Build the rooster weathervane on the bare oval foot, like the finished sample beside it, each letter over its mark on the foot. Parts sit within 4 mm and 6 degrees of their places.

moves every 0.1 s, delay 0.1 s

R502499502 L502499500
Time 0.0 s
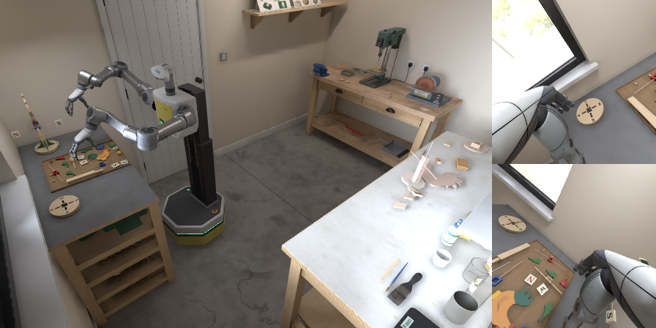C536 R217720703500600500429500429104t509490633i525612635m507613635r489613631e260682807 L274729592500600500571500571104t509510633i525388635m507387635r489387631e373695573

R502497502 L502497500
R502490502e498494500 L502491500e498492500
R503482502e499484500 L502482500e499484500
R503475502e498482499 L502474501e498478501
R503474502e495489498 L502474501e498479501
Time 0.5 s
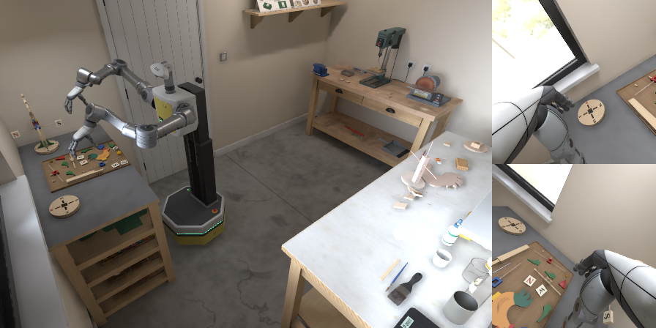C536 R217714703500600500429500429104t509490633i525612635m507613635r489613631e260676807 L274722592500600500571500571104t509510633i525388635m507387635r489387631e373689574

R502477502e495489499 L501477500e498480501
R502479502e496486499 L501479500e499480500
R502478502e497484499 L502478500e499480500
R502478502e497484499 L502478500e499480500
R503479502e498483500 L502479500e499481500
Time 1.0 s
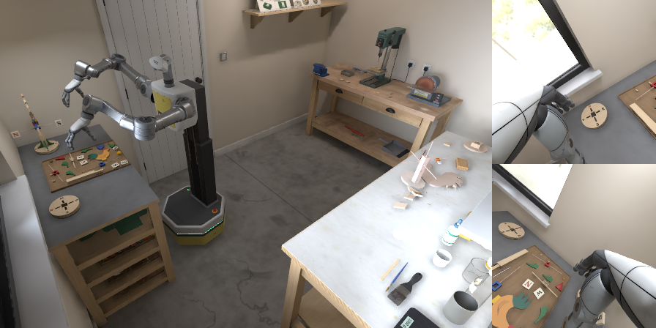C536 R217702703500600500429500429104t509490633i525612635m507613635r489613631e259666806 L274711592500600500571500571104t509510633i525388635m507387635r489387631e373678574

R503483502e499481500 L502483500e499482500
R502490502e499487500 L502491500e499489500
L502497500
hold
hold
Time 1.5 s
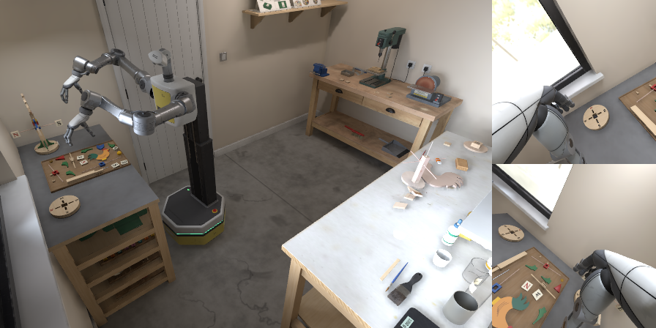C536 R216698703500600500429500429104t509490633i525612635m507613635r489613631e260660807 L274707592500600500571500571104t509510633i525388635m507387635r489387631e373673573

hold
hold
R503499502 B505496495
B514486483
B525476470
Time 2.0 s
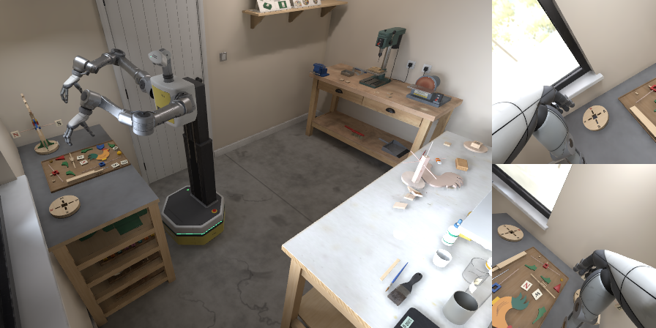C536 R214696708499600501427500432104t509490633i525612635m507613635r489613631e258660809 L267706594499600500573500568104t509510633i525388635m507387635r489387631e367673574

B530470464
B528472466
B519481477
hold
hold
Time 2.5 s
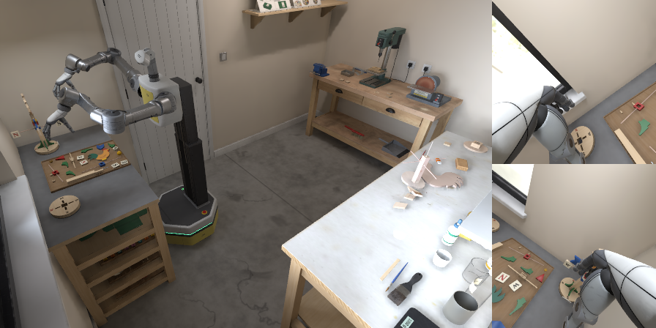C536 R194699724501600500421501438104t509490633i525612635m507613635r489613631e252659821 L239707607501600499579499562104t509510633i525388635m507387635r489387631e338672576

hold
hold
hold
hold
hold
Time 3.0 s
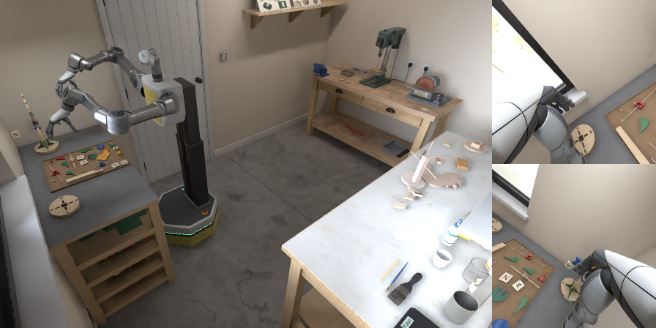C536 R196698723501600500422501438104t509490633i525612635m507613635r489613631e251661821 L240707606501600500578499562104t509510633i525388635m507387635r489387631e338673576

hold
hold
hold
hold
hold
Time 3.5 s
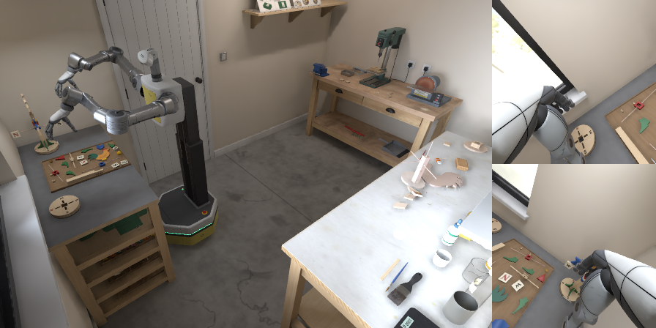C536 R198697723500600500422500438104t509490633i525612635m507613635r489613631e252660821 L242706605500600500578500562104t509510633i525388635m507387635r489387631e339672576

Lr499517501
Lr499546491
Li501500500r500565460
Lr501548443
Lr502520454
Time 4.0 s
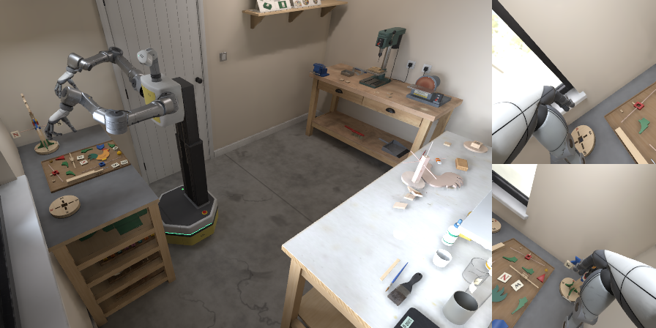C536 R197697723500600500422500438104t509490633i525612635m507613635r489613631e252660821 L242706605500600500578500562104t509510633i526388635m507387635r488455593e338672576

hold
hold
L499510493t500497501i500502501m500501500r500499498
L498522484t501494501i500505501m500505500
L497534474t501491501i500508501m500508500
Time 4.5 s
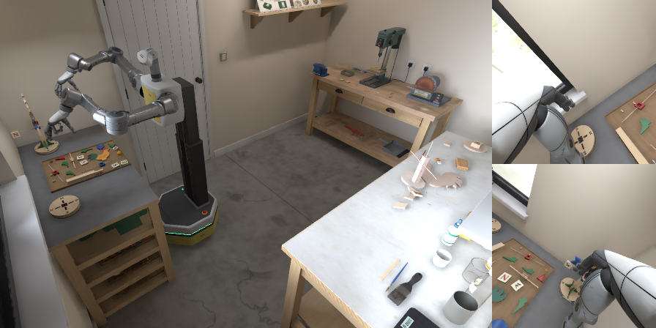C536 R197698723500600500422500438104t509490633i525612635m507613635r489613631e252660821 L241711603501600500578500562101t509507634i526391636m506389635r489456571e339675575

L495541469t502490500i500508499m500510500
L494545466t502491499i500503498m500510500
L493546466t501492500i500502498m500510500e505526497
L493546466t500497500i500501499m500505500e505524498
L494547466t500498500i500504500m500503500
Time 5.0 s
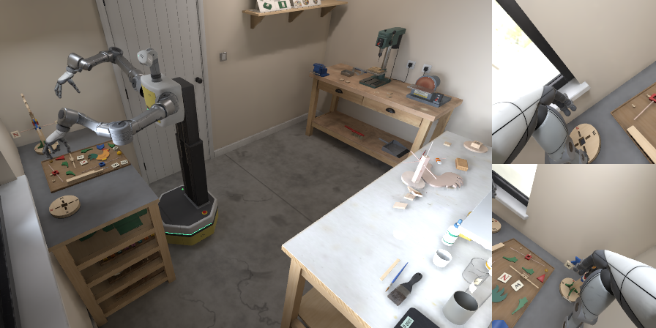C536 R197698723500600500422500438104t509490633i525612635m507613635r489613631e251661821 L236737584501600500578499562075t511494634i525401636m506404635r489456571e342689573

L494547466t500499500i500504500
L493547466i501500500
L493546466t500494500i500502500m500504500r500500499
L493546466t500499500i500501500m500501500r500501500e495525507
L493547466t500498500m500501500e493523509
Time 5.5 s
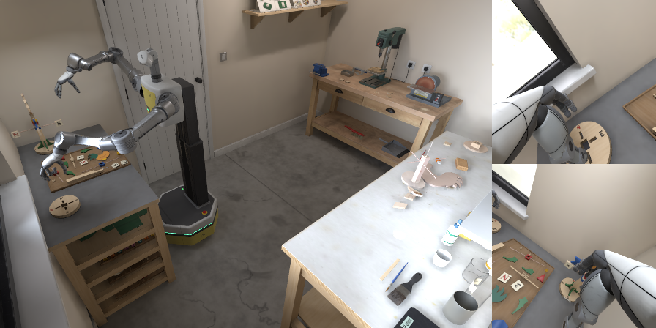C536 R197697723500600500422500438104t509490633i525612635m507613635r489613631e252660821 L232759567501600500578499562068t512490634i526404636m506407635r489457571e342702575

L493546466t500503500i500501500m500499500r500500501
L493546467
L493544469i500501500
L495537473
L496528479499500502500
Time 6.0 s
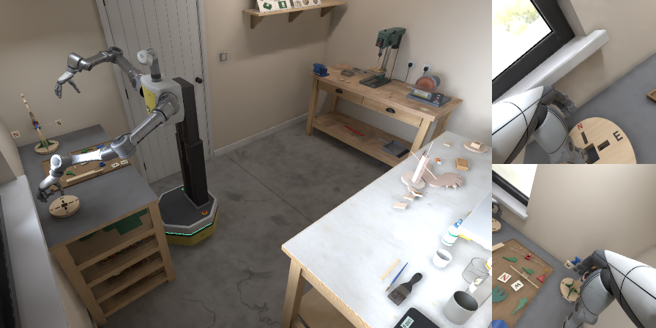C536 R197698723500600500422500438104t509490633i525612635m507613635r489613631e252660821 L228783551501600501578499562070t512492634i526405636m506406635r489457572e335714582

L499514488
hold
hold
L501499501
hold
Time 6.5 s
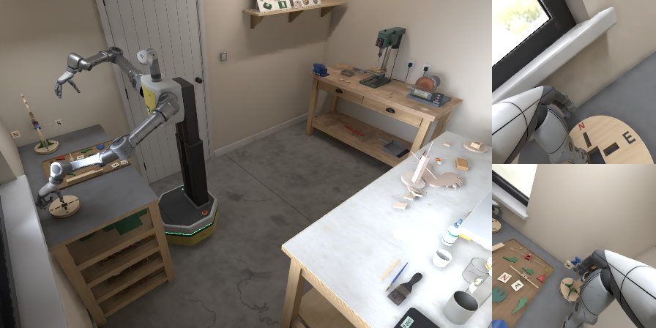C536 R197697723500600500422500438104t509490633i525612635m507613635r489613631e252660821 L227787548500600500579500562070t512493634i526405636m506406635r489457572e333716583

L501501501
L501509501
L500517502
L500519502
L501516501500500500500
